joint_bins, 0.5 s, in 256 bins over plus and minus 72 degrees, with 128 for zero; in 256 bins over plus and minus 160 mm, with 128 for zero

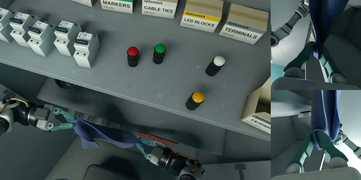R joints -17 11 -39 138 -101 -85 28, 366 -97 843, 24 93 -29, -97 23 -9, 2. L joints 19 -1 -10 130 -107 -102 -130, 347 129 961, 14 -99 -9, 99 14 -2, 2. Torso joints 427. Camera 279 -105 1504, 39 12 -91, 30 -95 0

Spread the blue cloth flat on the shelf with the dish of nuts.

134 125 122 116 109 125 119 0 122 128 134 130 122 155 104 0 128
